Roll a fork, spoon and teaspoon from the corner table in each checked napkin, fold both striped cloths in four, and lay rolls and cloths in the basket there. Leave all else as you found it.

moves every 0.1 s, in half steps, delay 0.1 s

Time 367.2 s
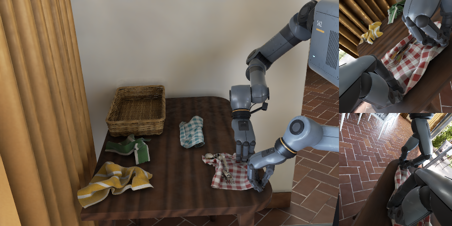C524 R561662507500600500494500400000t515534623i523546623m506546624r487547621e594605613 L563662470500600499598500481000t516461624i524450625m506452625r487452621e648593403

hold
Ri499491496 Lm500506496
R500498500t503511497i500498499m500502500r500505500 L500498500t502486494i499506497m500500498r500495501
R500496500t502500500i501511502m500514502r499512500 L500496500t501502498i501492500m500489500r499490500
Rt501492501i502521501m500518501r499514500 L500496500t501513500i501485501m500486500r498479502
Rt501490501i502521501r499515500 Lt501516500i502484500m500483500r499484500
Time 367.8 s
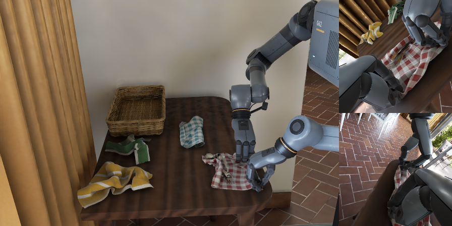C524 R561662507500600500494500400001t516535622i524550625m506554625r487555621e594605613 L563661470500600499598500481000t516461622i524446625m506445625r487445621e648592403

Ri501515500m500510500r499511500 Lt500512501m500489500
Ri501506499 Lt500505500
Lt500501500
hold
hold
hold
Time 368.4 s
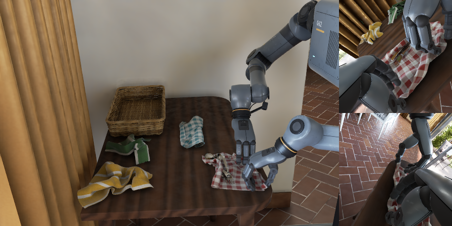C524 R561662507500600500494500400026t516525623i525568624m506568625r485569621e594605613 L563661470500600499598500481027t517475623i525432625m506432625r486432621e648592403

R502490500t500498500i500503500m500503499r500502500 L502484500t500502500i500498500m500498500r500497500e495486491
R502482500 L504468500
R502478500m500502500r500502500 L504464498
R502478502 L502466498
R500476502 L500470498500504500500
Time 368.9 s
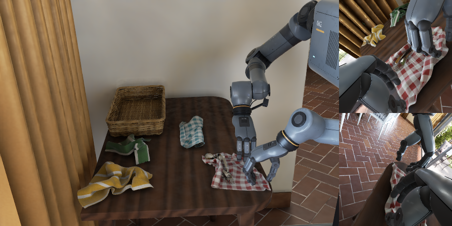C524 R562658507500600500494500400030t516524623i526571624m506570624r485571621e593604614 L564655470500600499598500481030t517476623i526430625m506430625r485429621e648588400

R500476502 L496470498500510500500
R502476502 L491470495500518500500
R500474502 L485470492500526500500
R493470507 L477470489500530500500
R483466512500502500500 L468470488500530500500
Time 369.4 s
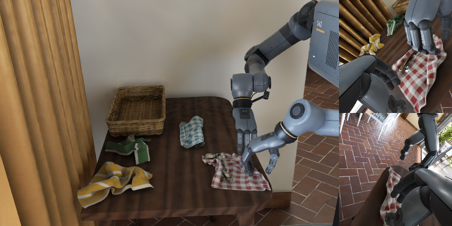C524 R562651508500600500494500400031t516524623i526571624m506570624r485571621e592602615 L561647468499600499594500465030t517477623i526430625m506430625r485429621e644578396

R472464521 L462472486500530498500
R461462529500502500500 L460474487500528500500
R451464532500502500500 L458478487500528500500
R445468531500504500500 L458484485500528500500
R445478527 L458490485500528500500
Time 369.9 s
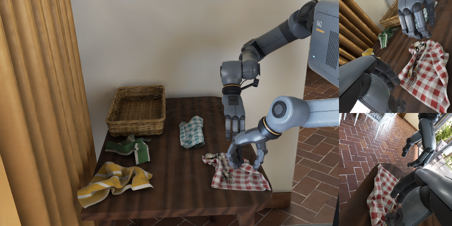C524 R551641515500600500492500400031t516524623i526571624m506570624r485571621e589595619 L551640465500600499580499440030t517477623i526430625m506430625r485429621e632562393

R444486525 L458494487500530500500
R448494520500504500500 L456498489500530500500
R448498518 L457500491500528500500
R450500516500504500500 L457500493500528500500
R448500516 L455500493500530500500
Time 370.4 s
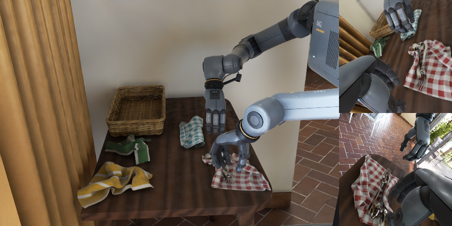C524 R537639521500600500489500401031t516524623i526571624m506570624r485571621e585591620 L539639462500600499560499420030t517477623i526430625m506430625r485429621e622560394

R446500516500504500500 L451500494500530500500
R444502517 L447500494500530500500
R442502517500504500500 L447502494498530500500
R441502515 L445504492498530500500
R442504517500504502500 L443504493500530500500
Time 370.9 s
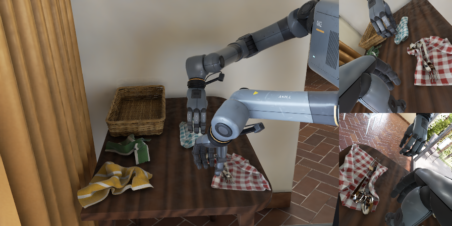C524 R519639525501600500486500401031t516524623i526571624m506570624r485571621e580589615 L523640460500600499532499405030t517477623i526430625m506430625r485429621e606571400

R443504515 L445504496500528500500
R465502508 L468502498498516502500
R488500503 L490500499498506502500
hold
hold
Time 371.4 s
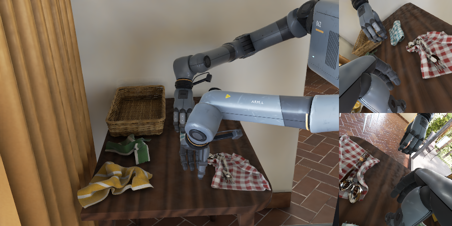C524 R511640528500600500485500401031t516524623i526571624m506570624r485571621e578588612 L516640459500600500519500402030t517477623i526430625m506430625r485429621e598575406

hold
hold
hold
R500500500
hold
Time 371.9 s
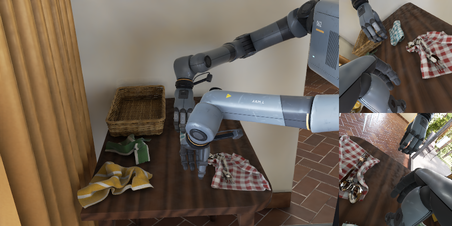C524 R511640528500600500484500401031t516524623i526571624m506570624r485571621e578588612 L516640459500600500519500402030t517477623i526430625m506430625r485429621e599575406

R500500500
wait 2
R525504469
R547512440500498500500
R551520436
R542526447500498500500
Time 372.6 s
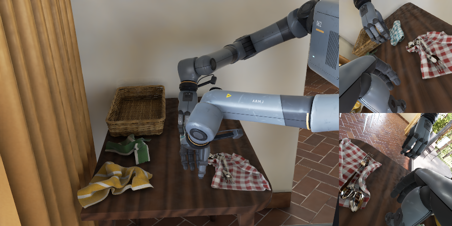C524 R518642520500600500485500401031t516523623i526571624m506570624r485571621e578591610 L516640459500600499519500402030t517477623i526430625m506430625r485429621e599575406

R530534462498496500500
R519538476
R509548489e503512490
R504554496
R500534500
